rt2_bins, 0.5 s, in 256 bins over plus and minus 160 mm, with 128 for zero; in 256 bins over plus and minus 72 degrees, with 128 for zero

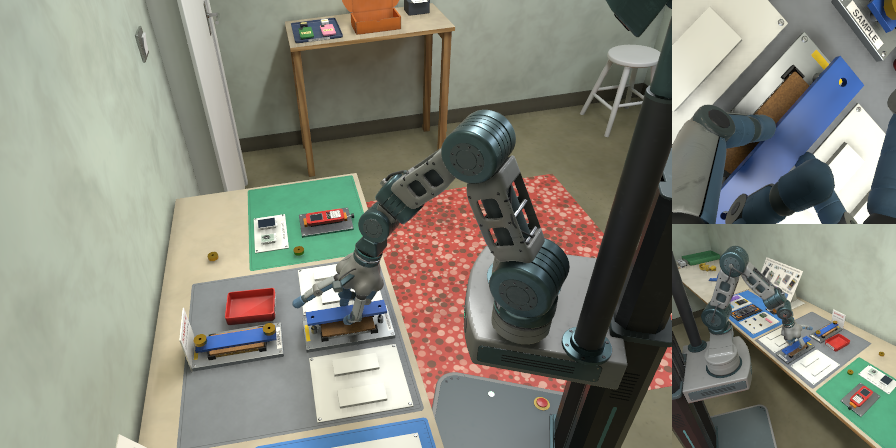R 438 119 63, 30 13 -95, 42 -91 0, 33, tips 0 -24 157, 119 0 143, 0 28 159, 23 0 98. Base. Camera 147 935 1004, 27 -74 -62, -96 -28 -8

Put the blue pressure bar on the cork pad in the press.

0 126 131 126 128 128 128 226 128 128 128 128 128 128 128 128 128 128 128 128 128 128 128
